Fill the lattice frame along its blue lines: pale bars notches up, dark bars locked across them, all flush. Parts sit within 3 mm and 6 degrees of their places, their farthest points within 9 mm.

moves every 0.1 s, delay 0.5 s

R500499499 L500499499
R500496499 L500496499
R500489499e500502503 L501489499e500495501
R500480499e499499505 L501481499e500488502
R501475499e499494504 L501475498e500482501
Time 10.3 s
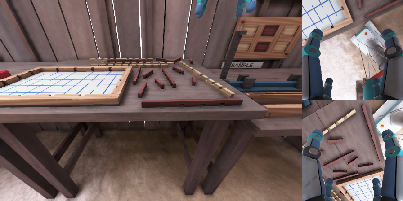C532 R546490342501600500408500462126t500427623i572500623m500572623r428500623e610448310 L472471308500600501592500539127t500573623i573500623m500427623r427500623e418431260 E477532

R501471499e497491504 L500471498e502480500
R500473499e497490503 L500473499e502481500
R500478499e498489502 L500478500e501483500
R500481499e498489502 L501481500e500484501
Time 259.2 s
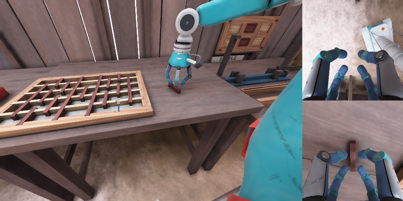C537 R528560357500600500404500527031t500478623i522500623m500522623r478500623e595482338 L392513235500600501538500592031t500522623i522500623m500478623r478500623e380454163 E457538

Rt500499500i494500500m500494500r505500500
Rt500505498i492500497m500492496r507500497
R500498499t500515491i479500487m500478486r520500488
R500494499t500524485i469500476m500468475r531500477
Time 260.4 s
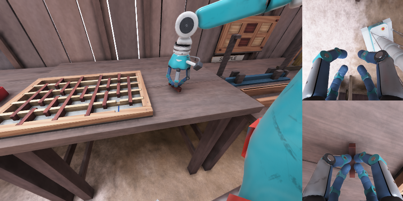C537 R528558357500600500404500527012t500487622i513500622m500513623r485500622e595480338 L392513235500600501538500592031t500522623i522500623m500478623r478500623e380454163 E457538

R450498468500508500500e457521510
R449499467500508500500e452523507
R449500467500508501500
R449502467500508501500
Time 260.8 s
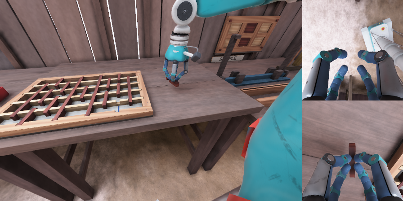C537 R520551352500600500405500532012t500487622i513500622m500513623r485500622e588483341 L392513235500600501538500592031t500522623i522500623m500478623r478500623e380454163 E457538

R450503468500508500500
R456504472500507500500
R463504477500506501500
R475504484500504501500
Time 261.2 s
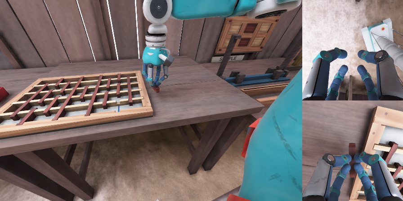C537 R501551340500600500409500541012t500487622i513500622m500513623r485500622e574490343 L392513235500600501538500592031t500522623i522500623m500478623r478500623e380454163 E457538

R485502490500503500500
R494500495
R499499498
hold
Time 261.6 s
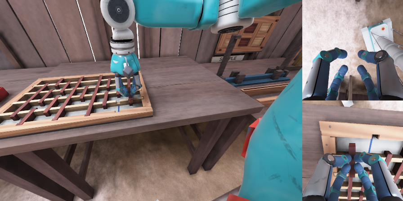C537 R480552327500600500414500551012t500487622i513500622m500513623r485500622e552498342 L392513235500600501538500592031t500522623i522500623m500478623r478500623e380454163 E457538

hold
hold
R499500501496500501500
R498501502493501501500
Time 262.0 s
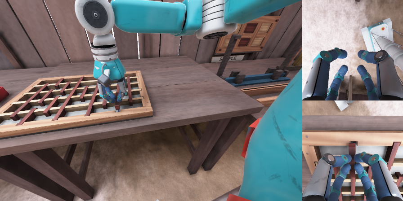C537 R472554322500600500417500555012t500487622i513500622m500513623r485500622e543500340 L392513235500600501538500592031t500522623i522500623m500478623r478500623e380454163 E457538

R498503502494501500500
R499505500
R500507499
R501508499501500500500
R501509499503500501500
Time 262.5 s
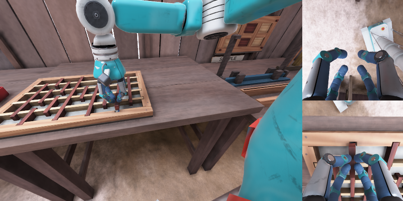C537 R472554322499600497417501555012t500487622i513500622m500513623r485500622e543501340 L392513235500600501538500592031t500522623i522500623m500478623r478500623e380454163 E457538

R501513498505500501500
R501520498505501500500
R500518498504501500500
R501512499
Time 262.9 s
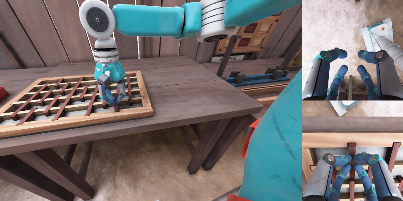C537 R471556323499600493417503555012t500487622i513500622m500513623r485500622e543502339 L392513235500600501538500592031t500522623i522500623m500478623r478500623e380454163 E457538

hold
R501511499500500500500
hold
hold
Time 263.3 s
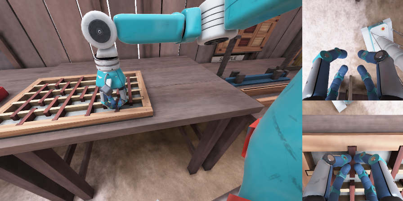C537 R471561322499600499417500556012t500487622i513500622m500513623r485500623e544504338 L392513235500600501538500592031t500522623i522500623m500478623r478500623e380454163 E457538

R501506499t500522485i469500475m500468473
R501501499t500516490i476500483m500475482r525500483
R501500499t500503497i493500495m500493494r509500494
Rt500493501i507500501m500507500r496500500
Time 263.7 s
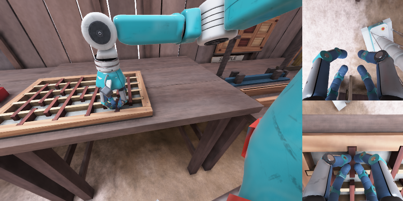C537 R471561322498600500417498556012t500487622i513500622m500513623r485500623e543504338 L392513235500600501538500592031t500522623i522500623m500478623r478500623e380454163 E457538

Rt500491502i509500502m500509501r494500501
Rt500490503i510500502m500510502r493500502
Rt500495501i506500501m500506501r494500501
R500496500i502500500m500502500r498500500
R501491499t500498501
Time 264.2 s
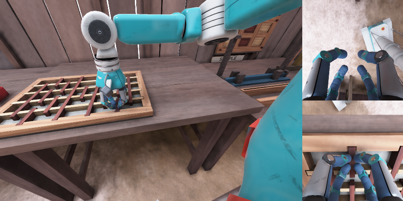C537 R471561322498600500417499556012t500487621i513500622m500513622r485500622e544504338 L392513235500600500538500592031t500522623i522500623m500478623r478500623e380454163 E457538

R501484499t500499501m500499500
R501479500t500495500i505500500m500505500r495500500
R503478502t500489500i512500500m500512500r488500500
R506478505i511500500m500511500
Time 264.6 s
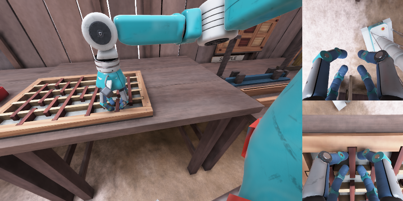C537 R471561322498600500417498556029t500479623i521500623m500521623r479500623e544504338 L392513235500600501538500592031t500522623i522500623m500478623r478500623e380454163 E457538

R512471510500500499500e510482509
R518462515e516475512
R520454518
R522451519
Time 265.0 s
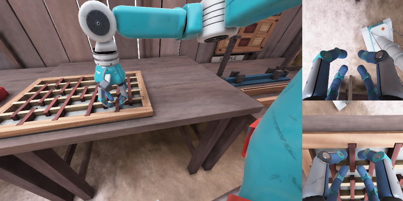C537 R472555322498600500417498556034t500476623i523500623m500523623r477500623e544501340 L392513235500600501538500592031t500522623i522500623m500478623r478500623e380454163 E457538

R520452517500500499500
R516458514e515470507
R511467509e509472505
R507477506e506480503
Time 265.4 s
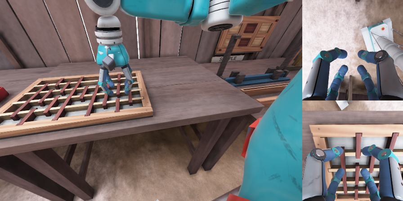C537 R476544326499600500417499556052t500467624i532500623m500532623r467500623e548494343 L392513235500600501538500592031t500522623i522500623m500478623r478500623e380454163 E457538

R504489502
hold
hold
hold
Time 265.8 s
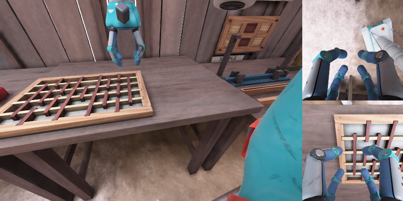C537 R484524334499600500417499556053t500467624i533500623m500533623r467500623e555482347 L392513235500600501538500592031t500522623i522500623m500478623r478500623e380454163 E457538

hold
hold
hold
hold
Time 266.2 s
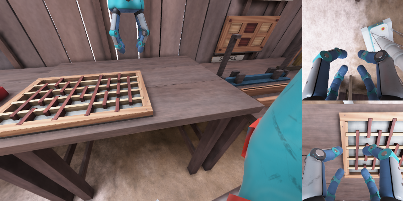C537 R486518336500600500417500556053t500467624i533500623m500533623r467500623e557477347 L392512235500600501538500592031t500522623i522500623m500478623r478500623e380454163 E457538

hold
hold
hold
hold
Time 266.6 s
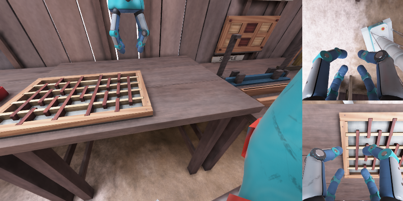C537 R486518336500600500417500556053t500467624i533500623m500533623r467500623e557477347 L392512235500600501538500592031t500522623i522500623m500478623r478500623e380454163 E457538

hold
hold
hold
hold
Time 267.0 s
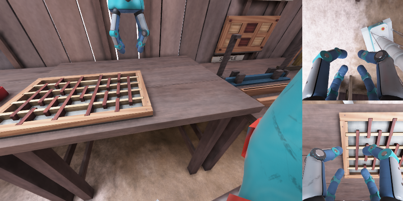C537 R486518336500600500417500556053t500467624i533500623m500533623r467500623e557477347 L392512235500600501538500592031t500522623i522500623m500478623r478500623e380454163 E457538

done
